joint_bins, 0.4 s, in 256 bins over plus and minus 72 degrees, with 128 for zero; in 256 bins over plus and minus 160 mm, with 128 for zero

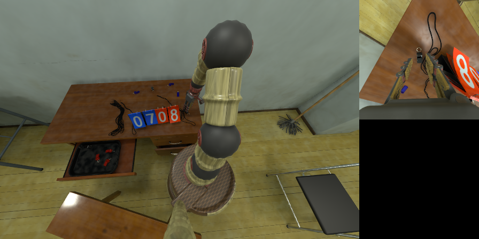R joints 38 8 26 114 17 31 -59, 417 -253 175, 12 9 -99, -12 99 8, 41. Torso joints 118. Base. Camera 27 146 938, 39 -32 -86, -63 -78 0

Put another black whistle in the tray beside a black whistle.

125 130 133 130 126 115 131 64 128 128 128 128
